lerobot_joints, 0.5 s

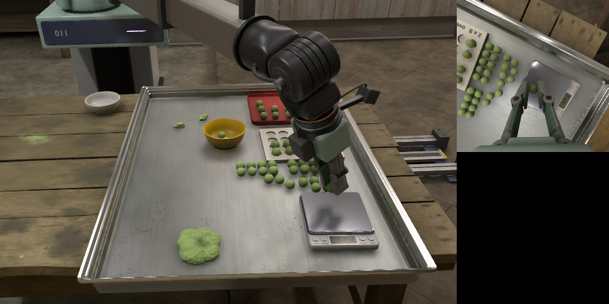R joints -30 88 223 222 21 -88 -88, 791 530 66, -17 32 -93, 88 47 0, 16. Torso joints 253. Camera 1375 340 494, -85 3 -53, 4 100 -2
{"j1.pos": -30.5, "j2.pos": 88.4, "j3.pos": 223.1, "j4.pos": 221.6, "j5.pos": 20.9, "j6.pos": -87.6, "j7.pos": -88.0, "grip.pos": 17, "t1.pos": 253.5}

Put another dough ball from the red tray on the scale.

{"j1.pos": -29.9, "j2.pos": 87.3, "j3.pos": 233.1, "j4.pos": 231.6, "j5.pos": 20.9, "j6.pos": -85.9, "j7.pos": -87.3, "grip.pos": 23, "t1.pos": 253.5}
